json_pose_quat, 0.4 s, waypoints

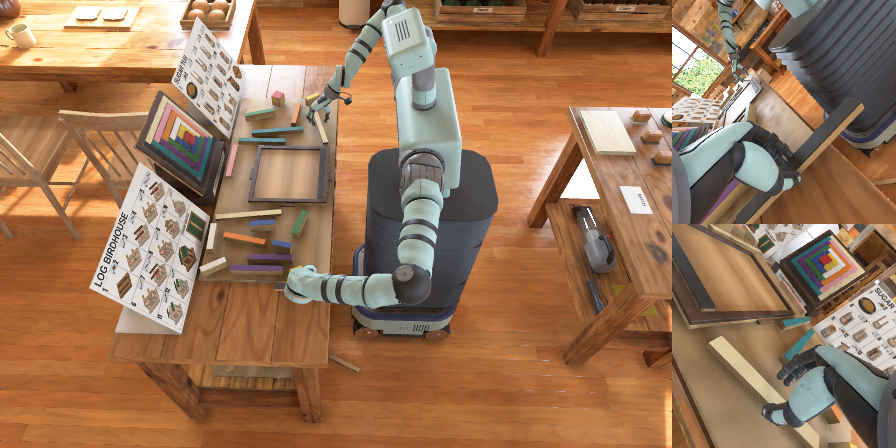R 373 -336 843, -1 1 -100, 96 29 0, 34, tips 12 16 104, 18 62 105, 4 63 105. L 358 388 841, 0 0 -100, -1 100 0, 14, tips 13 -26 104, 19 -53 106, 3 -53 106. Base. Camera 257 1056 2048, 2 -60 -80, -100 -3 -1
{"right": {"position": [0.373, -0.336, 0.843], "rotation": [0.004, -0.597, -0.802, -0.002], "gripper": 0.034, "thumb": [0.012, 0.016, 0.104], "index": [0.018, 0.062, 0.105], "middle": [0.004, 0.063, 0.105]}, "left": {"position": [0.358, 0.388, 0.841], "rotation": [0.001, -0.003, 1.000, 0.002], "gripper": 0.014, "thumb": [0.013, -0.026, 0.104], "index": [0.019, -0.053, 0.106], "middle": [0.003, -0.053, 0.106]}, "base": [0.000, 0.000, 0.000]}

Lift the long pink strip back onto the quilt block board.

{"right": {"position": [0.372, -0.336, 0.843], "thumb": [0.013, 0.016, 0.104]}, "left": {"position": [0.357, 0.387, 0.839], "rotation": [0.000, -0.003, 1.000, 0.002], "gripper": 0.000, "thumb": [0.016, -0.043, 0.098], "index": [0.017, -0.040, 0.101], "middle": [0.003, -0.047, 0.103]}}
